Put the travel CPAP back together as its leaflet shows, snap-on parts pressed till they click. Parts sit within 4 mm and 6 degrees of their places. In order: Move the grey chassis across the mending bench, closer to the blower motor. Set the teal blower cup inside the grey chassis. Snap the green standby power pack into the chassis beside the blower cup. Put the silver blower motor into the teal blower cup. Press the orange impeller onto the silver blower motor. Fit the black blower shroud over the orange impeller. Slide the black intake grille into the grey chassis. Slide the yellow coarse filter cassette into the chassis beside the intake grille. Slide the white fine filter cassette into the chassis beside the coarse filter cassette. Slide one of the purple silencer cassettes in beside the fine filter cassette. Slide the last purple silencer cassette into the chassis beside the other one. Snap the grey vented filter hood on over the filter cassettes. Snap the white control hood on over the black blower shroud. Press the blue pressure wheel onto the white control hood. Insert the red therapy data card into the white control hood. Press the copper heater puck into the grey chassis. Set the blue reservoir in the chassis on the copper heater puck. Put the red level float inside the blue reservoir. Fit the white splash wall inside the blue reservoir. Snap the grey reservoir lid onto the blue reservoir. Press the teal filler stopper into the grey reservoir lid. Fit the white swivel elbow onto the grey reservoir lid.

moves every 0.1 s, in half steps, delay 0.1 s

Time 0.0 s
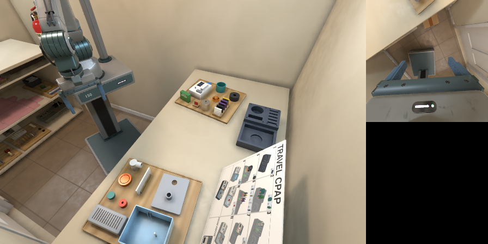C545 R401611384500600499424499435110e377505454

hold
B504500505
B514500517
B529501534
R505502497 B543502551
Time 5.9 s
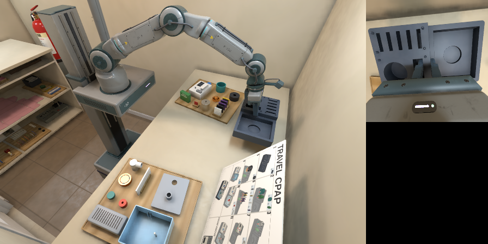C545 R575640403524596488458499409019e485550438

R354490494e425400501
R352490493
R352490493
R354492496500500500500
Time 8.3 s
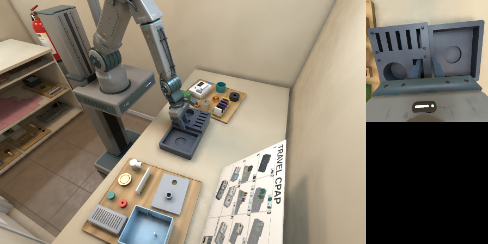C545 R495660400524596488458499409029e453521421

R502446501
R505410510
R512394522
R536420556501500504500
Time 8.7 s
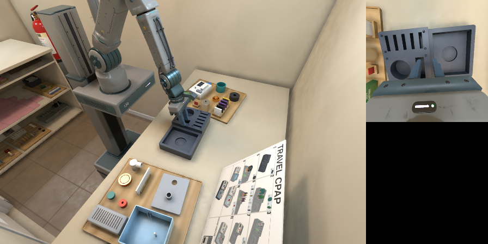C545 R495650400524596488458499409029e448515427

R558468589504500509540
R574506611505500512540
R575518615504500509528
R573518617504500509500
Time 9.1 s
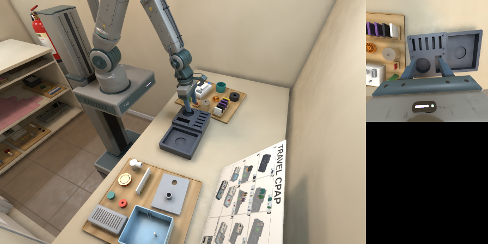C545 R506641416519598490458499409069e449512445

R573518617504500509500
R573518615505500510500
R573518615506500508500
R574516613506500508500
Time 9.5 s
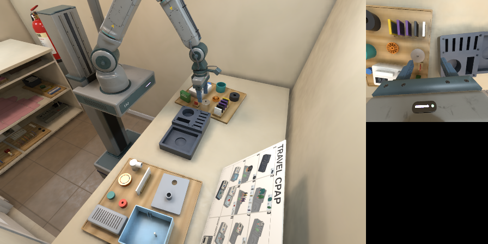C545 R521644439513599492458498409072e459518459

R573518615504500507500
R573516615504500507500
R573516615504500507500
R574516613505500510500
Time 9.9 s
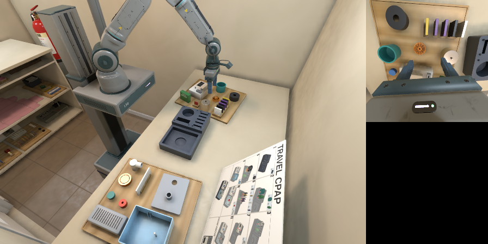C545 R534647459508600495458499409072e469528471

R571518608505500510500
R557524585
R536528556503500503500
R518522526
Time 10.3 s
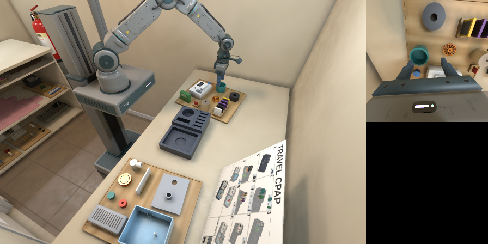C545 R550651483501600498458498409072e478542480

hold
hold
R498498499
hold
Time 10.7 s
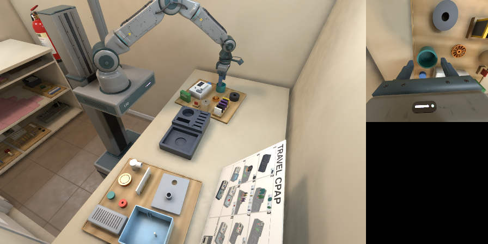C545 R552654487500600499458499409072e480546481

R500510500
R501530498501500498500e506516508
R499538498
R499526498
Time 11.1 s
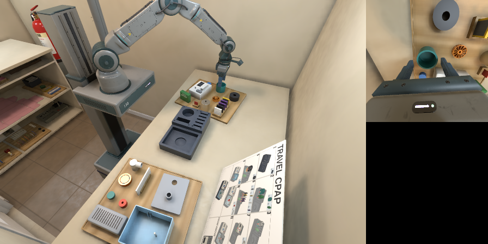C545 R552657487501600499458499409072e480547481

R500506500500498500484
hold
R500498500500500500500
hold
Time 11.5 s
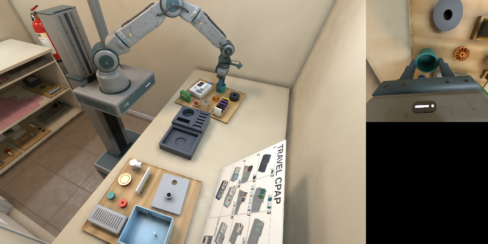C545 R552660486501600499458499409059e481549482

R500484500
R500458500
R493426490
R474406468
